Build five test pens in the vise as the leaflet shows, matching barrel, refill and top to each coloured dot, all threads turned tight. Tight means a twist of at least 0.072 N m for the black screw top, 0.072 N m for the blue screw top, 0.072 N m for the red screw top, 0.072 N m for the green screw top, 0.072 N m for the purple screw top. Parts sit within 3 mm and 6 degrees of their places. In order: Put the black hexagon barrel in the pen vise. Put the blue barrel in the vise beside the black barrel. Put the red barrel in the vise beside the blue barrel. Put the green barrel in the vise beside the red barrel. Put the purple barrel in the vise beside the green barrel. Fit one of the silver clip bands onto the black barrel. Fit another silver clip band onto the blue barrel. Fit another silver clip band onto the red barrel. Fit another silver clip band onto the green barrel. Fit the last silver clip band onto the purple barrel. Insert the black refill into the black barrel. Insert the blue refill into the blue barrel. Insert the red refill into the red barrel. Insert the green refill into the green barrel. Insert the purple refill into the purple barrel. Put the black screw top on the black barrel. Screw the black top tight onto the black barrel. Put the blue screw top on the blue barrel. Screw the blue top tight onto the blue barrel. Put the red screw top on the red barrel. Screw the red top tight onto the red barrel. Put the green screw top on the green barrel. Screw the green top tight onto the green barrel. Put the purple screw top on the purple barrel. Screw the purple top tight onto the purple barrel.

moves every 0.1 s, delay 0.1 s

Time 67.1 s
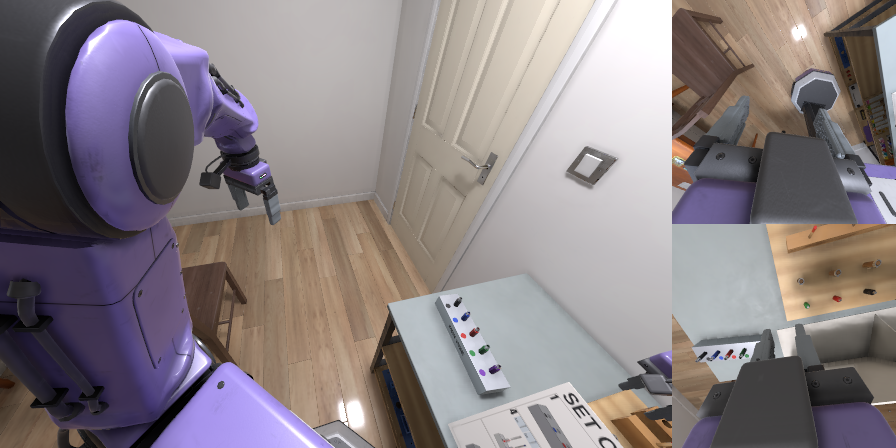C543 R648632263507600502520500402032e627572180 L455587348500600500586500449094e471507270

R533539479499498506500e501511497
R518556488499499503500
R508564495
R502567499
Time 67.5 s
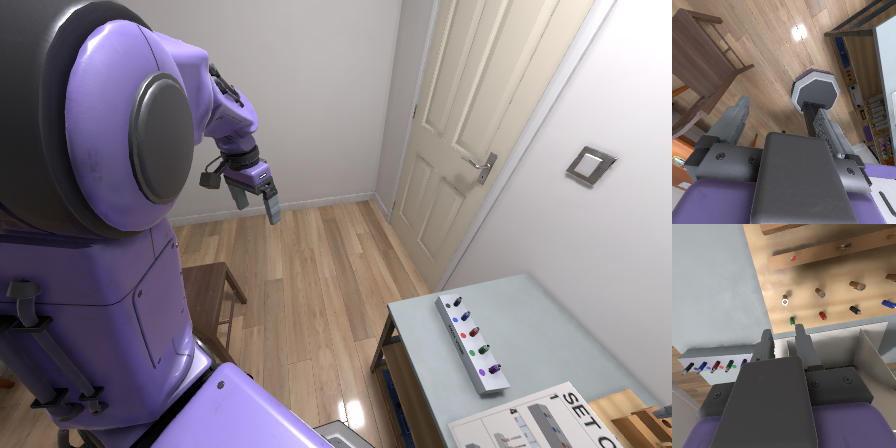C543 R659645257500600500522500402032e627575181 L455587348500600500586500449094e471507270

R499565500
R498555501
R498542500
R499525501
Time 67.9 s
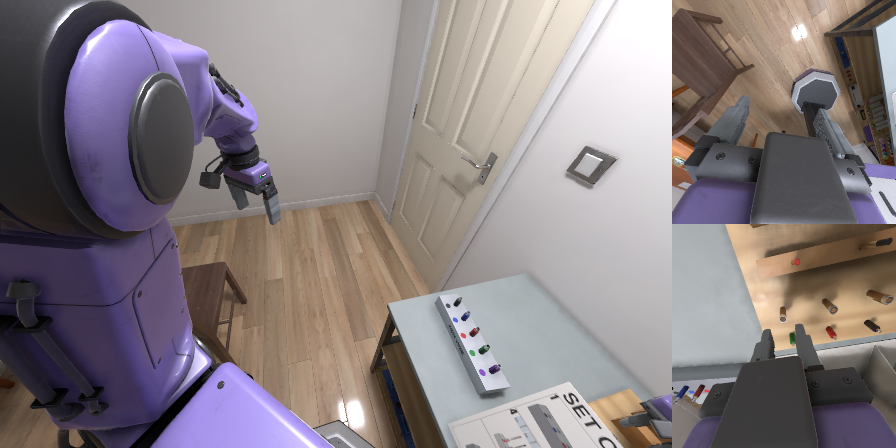C543 R659665256500600499522499402032e628579186 L455587348500600500586500449094e471507269

hold
hold
hold
R499500500
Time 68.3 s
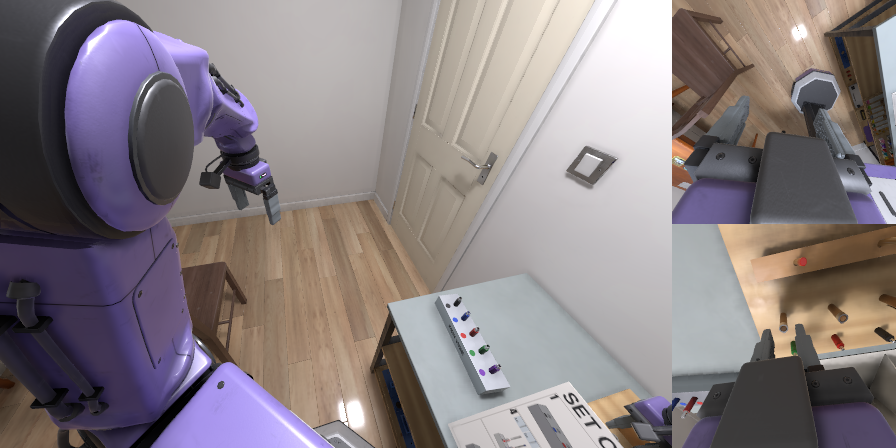C543 R659670256500600500522500402032e628579187 L455587348500600500586500449094e471507269

hold
R500504500
R500510500
R500516500
R499518500
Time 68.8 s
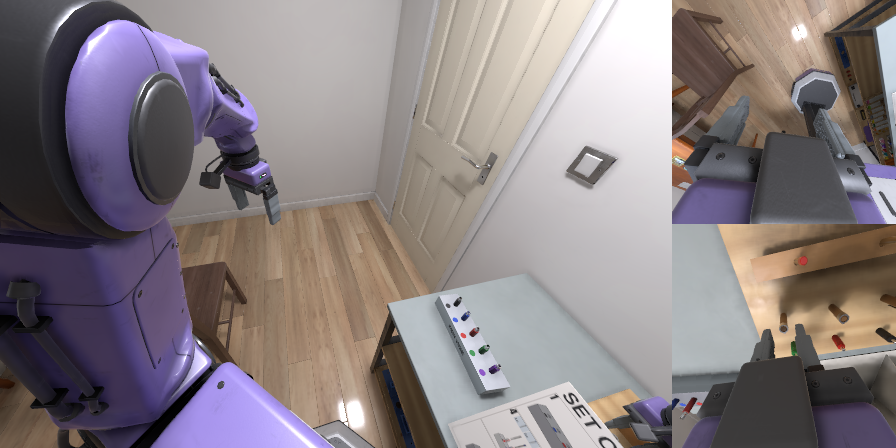C543 R659672256500600500522500402032e629580188 L455587348500600500586500449094e471507269

R499515501
hold
hold
hold
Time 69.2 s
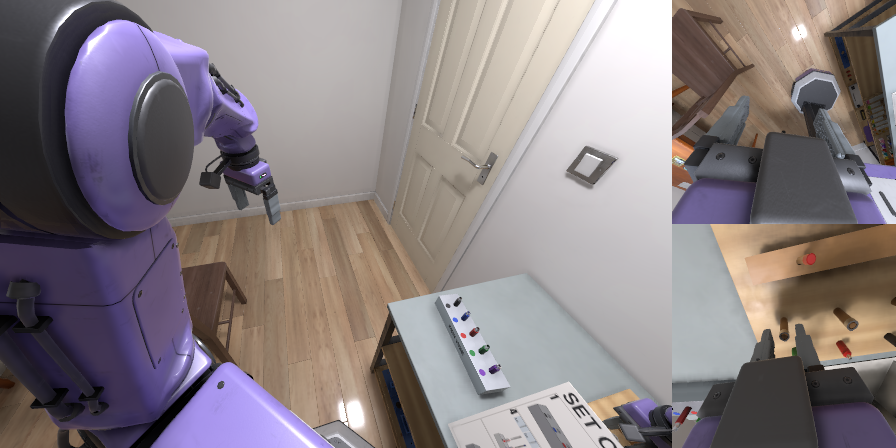C543 R659676256500600500522500402032e629581189 L455587348500600500586500449094e471507269

hold
R500500500500500500468
hold
hold
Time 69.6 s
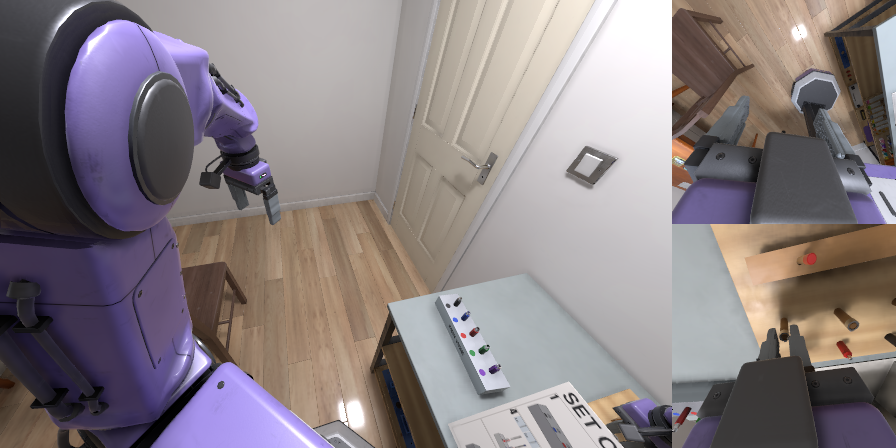C543 R659676257500600500522500402013e629581190 L455587348500600500586500449094e471507269

hold
R500492500
R500478500e498497488
R499460501
R497445504
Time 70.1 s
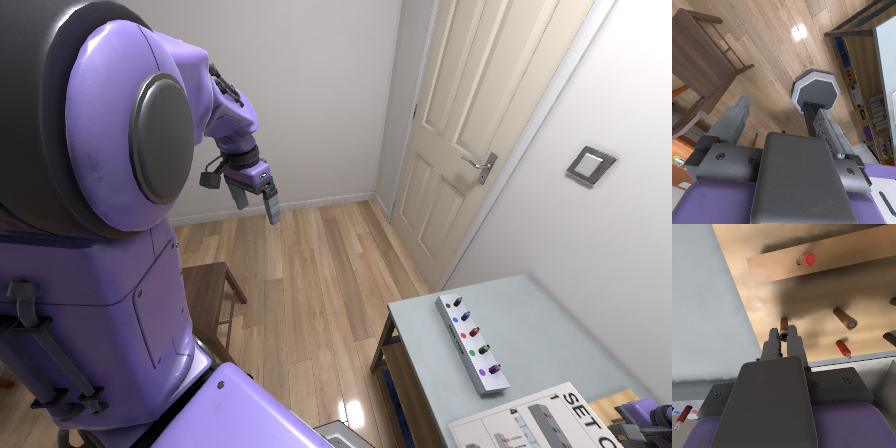C543 R659673256500600500522500402013e628580187 L455587348500600500586500449094e471507269

R490442513
R479449528500501500500
R469465542499502500500
R462481553
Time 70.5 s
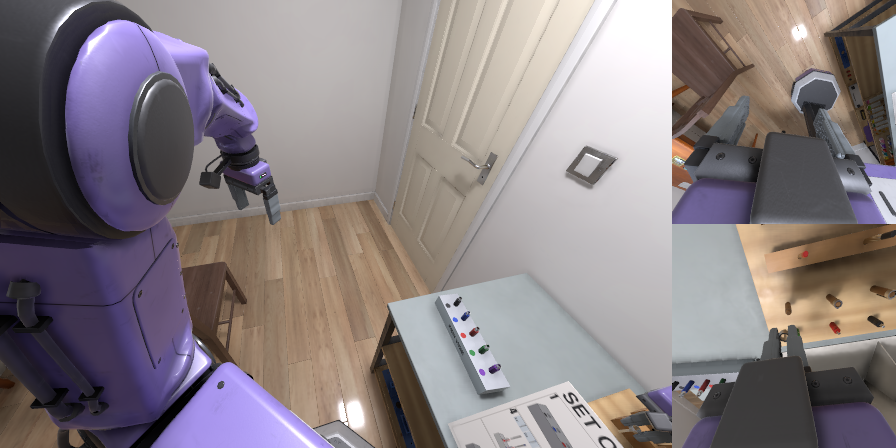C543 R655655262501600501521501402013e628576187 L455587348500600500586500449094e471507270

R459493557499502501500e503495545
R458498558500502501500e501499550
R457500558501502501500
R458500558501502500500
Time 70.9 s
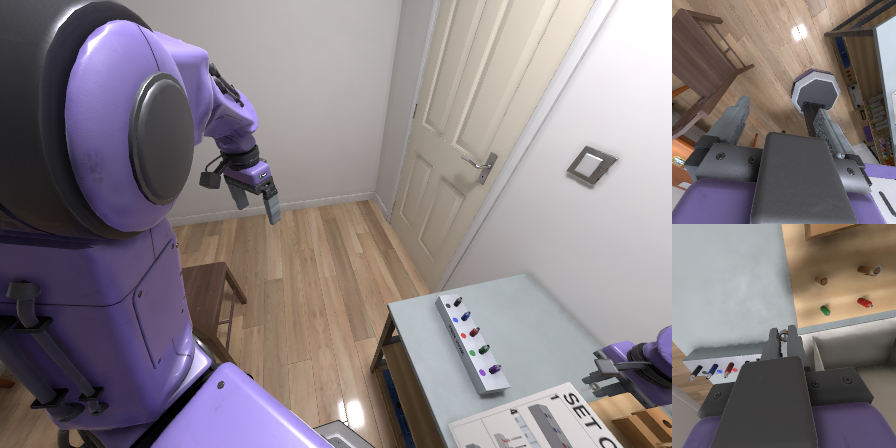C543 R641652280500600499519499402013e629574203 L455587348500600500586500449094e471507269

R458501558501502499500
R458500558501502499500e487501555
R457500558501502500500
R457500558501502500500
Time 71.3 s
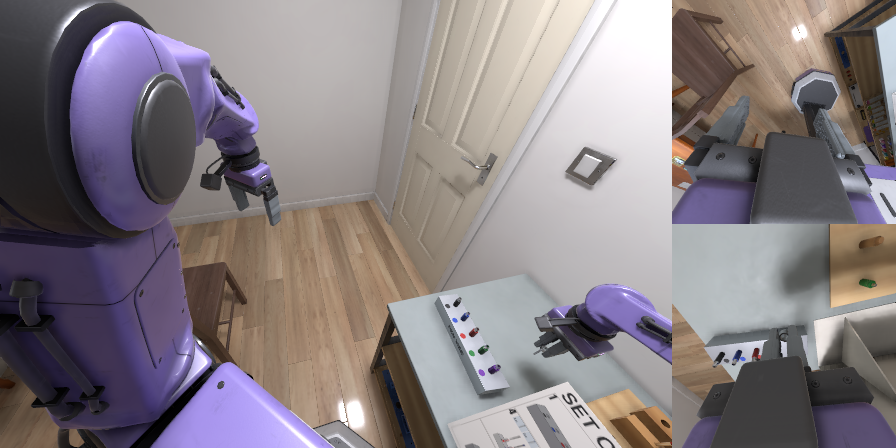C543 R627653300500600499516499401013e625575222 L455588348500600500586500449094e471507270

R458500558501502500500
R458500558501502500500e468507557
R458501558501502500500e463510555
R458501558501502500500e456512554
